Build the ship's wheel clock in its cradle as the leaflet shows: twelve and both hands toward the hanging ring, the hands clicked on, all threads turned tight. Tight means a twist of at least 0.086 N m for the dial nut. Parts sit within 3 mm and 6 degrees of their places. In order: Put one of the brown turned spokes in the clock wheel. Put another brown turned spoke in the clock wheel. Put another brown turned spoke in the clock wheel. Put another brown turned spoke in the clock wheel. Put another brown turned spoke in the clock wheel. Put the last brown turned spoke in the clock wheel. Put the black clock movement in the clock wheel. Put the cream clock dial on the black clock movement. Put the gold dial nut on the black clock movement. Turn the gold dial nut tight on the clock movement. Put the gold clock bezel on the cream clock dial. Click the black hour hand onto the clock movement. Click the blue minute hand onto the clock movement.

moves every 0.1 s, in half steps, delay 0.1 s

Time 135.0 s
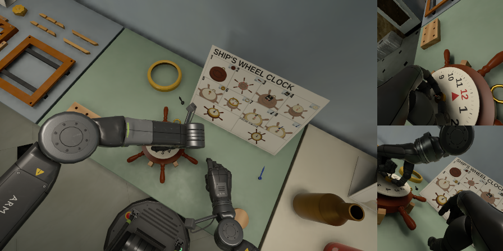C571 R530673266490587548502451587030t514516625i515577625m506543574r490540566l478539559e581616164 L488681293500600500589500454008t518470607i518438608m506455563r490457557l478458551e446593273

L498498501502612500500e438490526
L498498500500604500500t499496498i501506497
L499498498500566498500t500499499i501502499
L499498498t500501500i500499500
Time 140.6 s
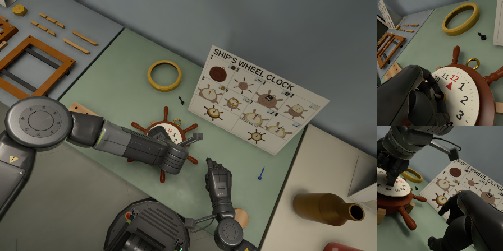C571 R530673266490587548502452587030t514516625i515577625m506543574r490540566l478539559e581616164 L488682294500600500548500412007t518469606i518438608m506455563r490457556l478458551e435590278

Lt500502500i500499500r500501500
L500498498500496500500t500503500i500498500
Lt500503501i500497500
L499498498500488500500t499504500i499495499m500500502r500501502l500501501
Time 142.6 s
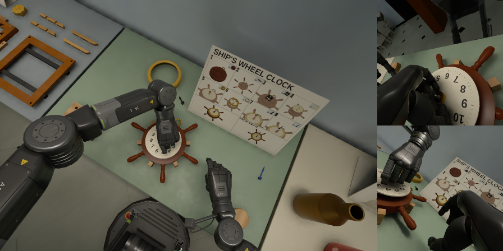C571 R530673266490587548502452587030t514516625i515577625m506543574r490540566l478539559e581616164 L489682294499600500465500593016t517475606i517432608m506457574r490460566l479461559e426610275

L496498499500390498500
L496496499500396498500
L497496497500434498500
hold
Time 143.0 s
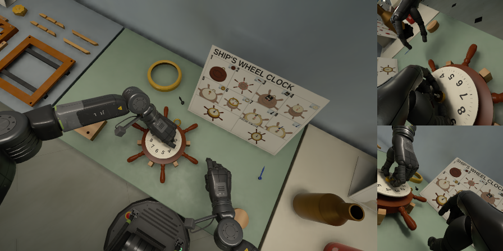C571 R529673266490587548502452587030t514516625i515577625m506543574r490540566l478539559e581616164 L488681295500600499413500550016t517475606i517431608m506457574r490460566l479461559e404610276

hold
hold
L500498498t500497500i500503499
L500498498500502498500t500495500i500505499
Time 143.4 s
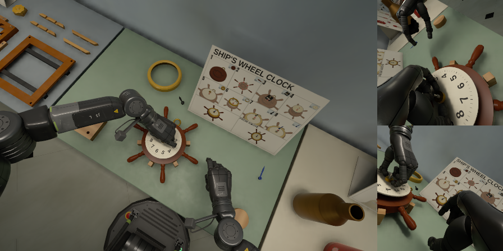C571 R530673267490587548502452587030t514516625i515577625m506543574r490540566l478539559e581616164 L489682295500600500413500549014t517473606i517433608m506457574r490460566l479461559e404611276

Li500505500
L499498498500504500500i500505500
Li500502500
L500498498502510500500t500502500
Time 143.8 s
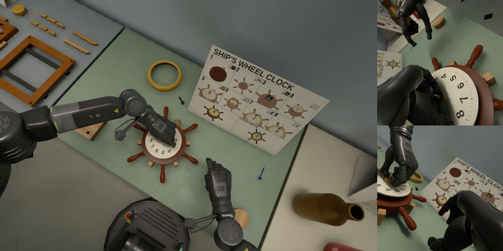C571 R530673266490587548502452587030t514516625i515577625m506543574r490540566l478539559e581616164 L489682294500600499414501550009t517470606i518437608m506457574r490460566l479461559e404611276

L500498498502548500500t500499499i501503498m500500499r500500499l500499499
L500498498500588500500t500496498i501506497m500500497r500500497l501499498
L503498497500608500500t500495498i501507497l501499497
L503496497500610500500t500494498i501508497m500500497r500500497
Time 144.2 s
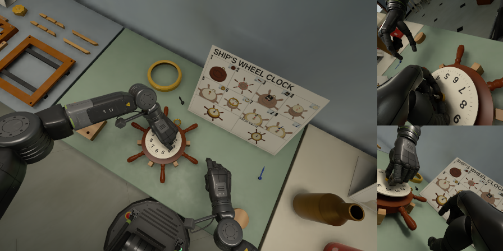C571 R530673267490587548502452588030t514516625i515577625m506543574r490540566l478539559e581616164 L489682294501600500460500592008t518470606i518438607m506457571r491460563l479460556e421611276

L501496496502612500500m500500497r500500497l500500498
L499496496502612500500m500500497l500500498
L497496495501612502500t500494498m500500497r500500497l500500498
L497496495501612502500m500500497l500499498
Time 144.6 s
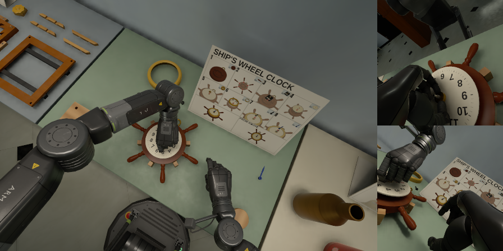C571 R530673266490587548502452587030t514516625i515577625m506543574r490540566l478539559e581616164 L489682294501600500531500595007t518469606i518438608m506457568r491460560l479460554e447608269

L499496498502612500500m500500497r500499497l500499498
L499496498502612500500
L497498497502612500500m500499497r499499498l500499498
L494498499502612500500
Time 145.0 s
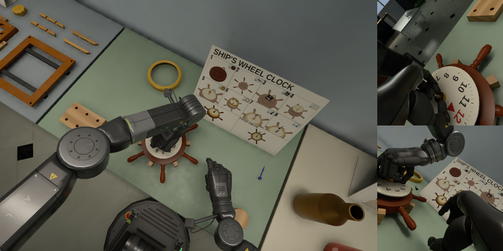C571 R530673266490587548502452587030t514516625i515577625m506543574r490540566l478539559e581616164 L489681293501600499590500544007t518469606i518438608m507456564r490459557l479459552e451605268

L496498499502614500500
L496498499502612500500m500499499r500498499
L496498499502610500500e465456526
L496498499500610500500
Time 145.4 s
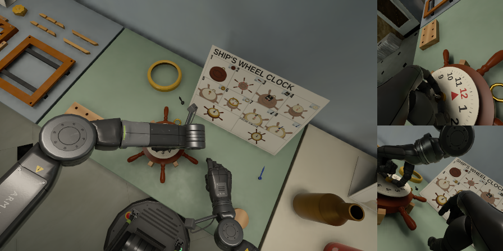C571 R530673266490587548502452587030t514516625i515577625m506543574r490540566l478539559e581616164 L489682294500600500593500462008t518469606i518438608m507455563r490458556l478458551e444598273

L496496499500610500500
L496496499500602500500t499496498i501506498
L499498498500564500500t500499499i501502499
L499498498t500501500i500499500
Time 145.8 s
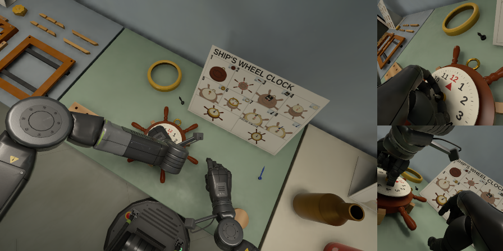C571 R530673266490587548502452587030t514516625i515577625m506543574r490540566l478539559e581616164 L488682294500600500547500412008t518469606i518437608m506455562r490457556l478458551e436590278

L500498498500500498500t500502500i500499500
L500498500500496498500t500503500i500498499
L498498500500496500500t500503500i500498500
L497498497500488500500t499504500i499495500m500501502r500501501l500501501
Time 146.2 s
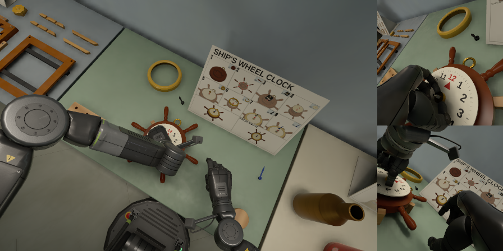C571 R530673266490587548502452587030t514516625i515577625m506543574r490540566l478539559e581616164 L488682294500600500549500413013t518472606i518435608m506455562r490457556l478459551e435590278

L499498498500452500500i499496500m500501505r500500503l501502503
L500498498500412500500m500501506r500501504l500502505
L502498499500392500500m500500506r500502507l500501503
L500498498500388500500m500500506l500500502
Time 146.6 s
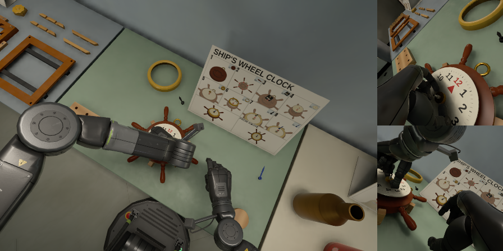C571 R530673266490587548502452587030t514516625i515577625m506543574r490540566l478539559e581616164 L489681294501600500587500450016t517475606i517431608m506456569r490459561l478461555e443596274

L500498498498390500500m500500505r500499503l501500502
L499498498498390500500r500500502
L498498500500392500500r500500502l500500502
L498498501500390500500l500500502
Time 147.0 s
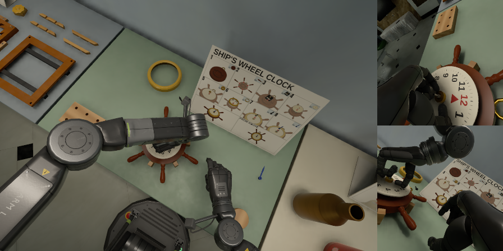C571 R530673266490587548502452587030t514516625i515577625m506543574r490540566l478539559e581616164 L489681293500600500596500529016t517475606i517431608m506456574r490460565l479461557e450604269

L500498502500390500500
L500498502500388500500l500500502
L498498501500390500500
L495498503500390500500
